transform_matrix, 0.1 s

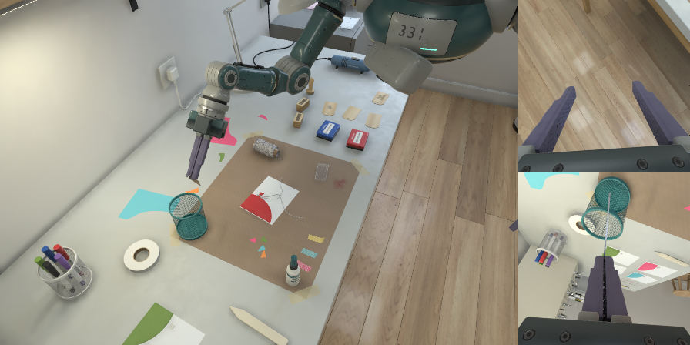R 493 -368 967, 65 -5 -76, -14 97 -19, 1. L 343 331 942, 44 -29 -85, -48 -87 5, 80. Camera 890 33 1533, -59 -34 -73, -46 89 -4
right matrix: -0.744 -0.142 0.652 0.493 -0.230 0.972 -0.051 -0.368 -0.627 -0.189 -0.756 0.967; gripper: 0.001
left matrix: 0.756 -0.484 0.441 0.343 -0.388 -0.873 -0.294 0.331 0.527 0.051 -0.848 0.942; gripper: 0.080

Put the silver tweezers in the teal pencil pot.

right matrix: -0.700 -0.056 0.712 0.515 -0.100 0.995 -0.021 -0.376 -0.707 -0.086 -0.702 0.982; gripper: 0.000
left matrix: 0.756 -0.484 0.440 0.343 -0.389 -0.873 -0.294 0.331 0.526 0.051 -0.849 0.942
